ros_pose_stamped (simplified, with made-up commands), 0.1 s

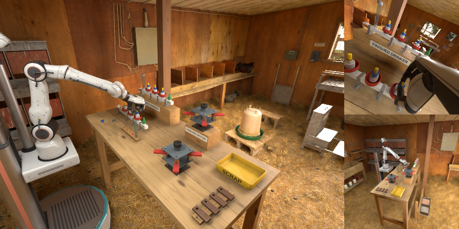R 633 -96 975, 13 18 -98, 99 2 13, 7, tips 25 47 154, 25 86 157, 9 64 89, -15 61 79, -31 60 72. Base. Camera 76 -1236 1522, 56 72 -41, 79 -61 0
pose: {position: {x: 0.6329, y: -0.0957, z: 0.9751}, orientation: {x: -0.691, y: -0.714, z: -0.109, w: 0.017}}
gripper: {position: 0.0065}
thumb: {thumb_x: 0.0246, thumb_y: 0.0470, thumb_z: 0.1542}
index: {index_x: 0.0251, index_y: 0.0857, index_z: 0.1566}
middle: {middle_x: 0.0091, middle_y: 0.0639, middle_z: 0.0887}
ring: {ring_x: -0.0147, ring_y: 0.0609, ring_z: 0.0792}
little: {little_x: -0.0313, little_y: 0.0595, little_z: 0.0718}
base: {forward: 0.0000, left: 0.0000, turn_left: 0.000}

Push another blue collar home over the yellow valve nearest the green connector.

pose: {position: {x: 0.6337, y: -0.0957, z: 0.9713}, orientation: {x: -0.691, y: -0.714, z: -0.108, w: 0.017}}
gripper: {position: 0.0000}
thumb: {thumb_x: 0.0265, thumb_y: 0.0611, thumb_z: 0.1483}
index: {index_x: 0.0273, index_y: 0.0729, index_z: 0.1509}
middle: {middle_x: 0.0091, middle_y: 0.0640, middle_z: 0.0886}
ring: {ring_x: -0.0151, ring_y: 0.0614, ring_z: 0.0791}
little: {little_x: -0.0304, little_y: 0.0592, little_z: 0.0723}
